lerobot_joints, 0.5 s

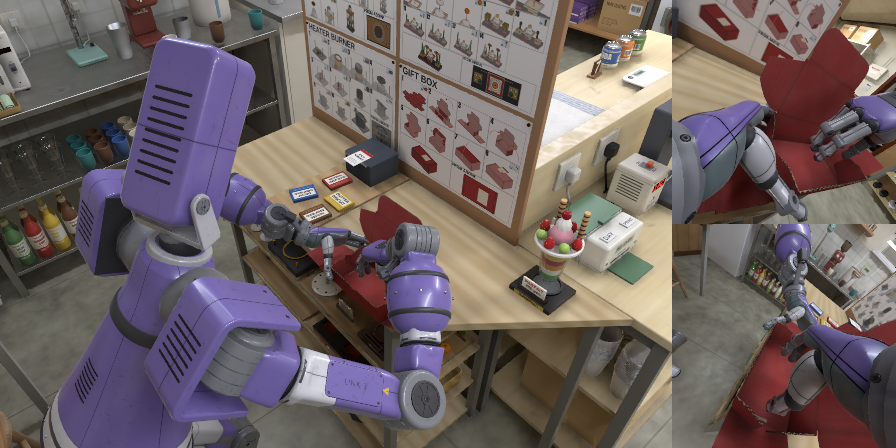R joints 74 30 -42 104 78 -86 -34, 465 -40 913, 1 0 -100, 3 100 0, 72, tips 15 5 125, 24 94 125, 6 91 126, -10 40 66. L joints 91 61 -99 114 148 7 -6, 476 55 888, -4 -90 -44, -100 2 5, 96, tips 12 24 116, 21 -120 115, 4 -121 116, -13 -117 116. Torso joints 412. Base. Camera -55 -660 1800, 42 62 -66, 80 -60 -6
{"right_j1.pos": 73.7, "right_j2.pos": 30.1, "right_j3.pos": -42.0, "right_j4.pos": 104.3, "right_j5.pos": 77.6, "right_j6.pos": -85.7, "right_j7.pos": -34.5, "right_grip.pos": 75, "right_thumb_x.pos": 14.7, "right_thumb_y.pos": 5.5, "right_thumb_z.pos": 124.6, "right_index_x.pos": 24.2, "right_index_y.pos": 93.5, "right_index_z.pos": 125.3, "right_middle_x.pos": 6.2, "right_middle_y.pos": 91.2, "right_middle_z.pos": 125.6, "right_ring_x.pos": -9.9, "right_ring_y.pos": 40.3, "right_ring_z.pos": 66.2, "left_j1.pos": 90.7, "left_j2.pos": 60.6, "left_j3.pos": -98.8, "left_j4.pos": 113.9, "left_j5.pos": 148.1, "left_j6.pos": 7.4, "left_j7.pos": -5.9, "left_grip.pos": 100, "left_thumb_x.pos": 12.0, "left_thumb_y.pos": 23.9, "left_thumb_z.pos": 116.0, "left_index_x.pos": 20.9, "left_index_y.pos": -120.1, "left_index_z.pos": 114.5, "left_middle_x.pos": 4.3, "left_middle_y.pos": -120.5, "left_middle_z.pos": 115.6, "left_ring_x.pos": -12.6, "left_ring_y.pos": -117.1, "left_ring_z.pos": 115.8, "t1.pos": 412.2, "forward.pos": 0.0, "left.pos": 0.0, "turn_left.pos": 0.0}

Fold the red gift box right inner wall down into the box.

{"right_j1.pos": 56.8, "right_j2.pos": 45.8, "right_j3.pos": -25.0, "right_j4.pos": 122.1, "right_j5.pos": 84.3, "right_j6.pos": -73.6, "right_j7.pos": -28.7, "right_grip.pos": 93, "right_thumb_x.pos": 14.6, "right_thumb_y.pos": -4.8, "right_thumb_z.pos": 124.5, "right_index_x.pos": 23.4, "right_index_y.pos": 99.0, "right_index_z.pos": 125.6, "right_middle_x.pos": 6.2, "right_middle_y.pos": 98.6, "right_middle_z.pos": 125.5, "right_ring_x.pos": -9.9, "right_ring_y.pos": 40.3, "right_ring_z.pos": 66.9, "left_j1.pos": 90.5, "left_j2.pos": 60.6, "left_j3.pos": -98.7, "left_j4.pos": 113.8, "left_j5.pos": 148.1, "left_j6.pos": 7.3, "left_j7.pos": -5.9, "left_grip.pos": 100, "left_thumb_x.pos": 12.0, "left_thumb_y.pos": 24.1, "left_thumb_z.pos": 116.0, "left_index_x.pos": 20.9, "left_index_y.pos": -120.2, "left_index_z.pos": 114.6, "left_middle_x.pos": 4.3, "left_middle_y.pos": -121.0, "left_middle_z.pos": 115.4, "left_ring_x.pos": -12.5, "left_ring_y.pos": -117.4, "left_ring_z.pos": 115.8, "t1.pos": 412.3, "forward.pos": -0.1, "left.pos": 0.1, "turn_left.pos": 0.0}
